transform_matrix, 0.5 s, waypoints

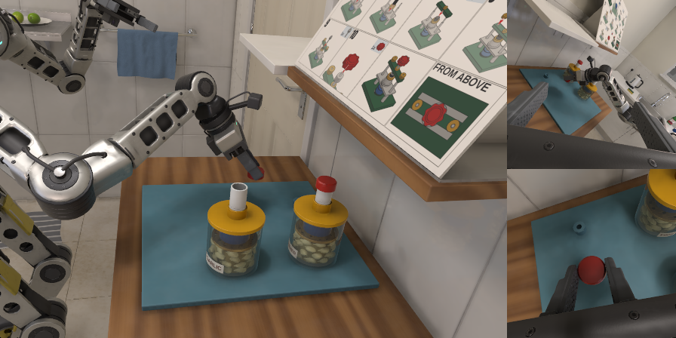R 608 -278 121, 61 -10 -79, -16 -99 0, 35. L 398 125 351, 44 -89 -11, -79 -44 43, 110. Base. Camera 327 -1006 516, 32 83 -45, 95 -31 10
right matrix: 0.776 -0.161 0.610 0.608 -0.129 -0.987 -0.096 -0.278 0.618 -0.005 -0.786 0.121; gripper: 0.035
left matrix: 0.426 -0.792 0.437 0.398 0.102 -0.438 -0.893 0.125 0.899 0.425 -0.106 0.351; gripper: 0.110
base: 0.000 0.000 0.000

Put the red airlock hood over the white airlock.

right matrix: 0.733 -0.363 0.575 0.539 -0.288 -0.932 -0.222 -0.387 0.616 -0.003 -0.788 0.196; gripper: 0.027
left matrix: 0.426 -0.791 0.438 0.398 0.102 -0.439 -0.893 0.125 0.899 0.425 -0.107 0.351
